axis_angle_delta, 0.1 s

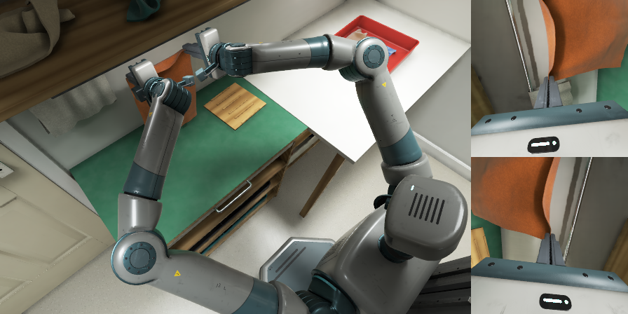R 852 -11 367, 93 0 -37, 37 0 93, 2. L 854 192 366, 93 0 -38, -38 0 -93, 2. Base. Camera 202 372 903, 39 -35 -85, -67 -74 0

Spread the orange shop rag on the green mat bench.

right position: -0.1 -0.1 0.0; rotation: -0.07 0.99 -0.11 0.1; gripper: 0.0
left position: 0.0 -0.1 0.0; rotation: 0.02 0.98 0.18 0.1; gripper: 0.0
base: 0.0 0.0 0.0
